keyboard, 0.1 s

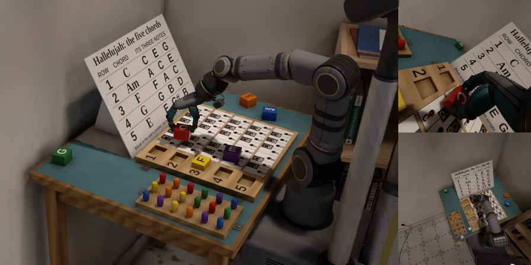R 15 841 1392, -1 100 -1, -99 -1 14, 39, tips 13 13 104, 20 65 105, 5 64 105. Base. Camera 918, 4 52 85, 100 -7 0

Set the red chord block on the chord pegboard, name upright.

> a5 r1 s3 k1 q6 j1 x15
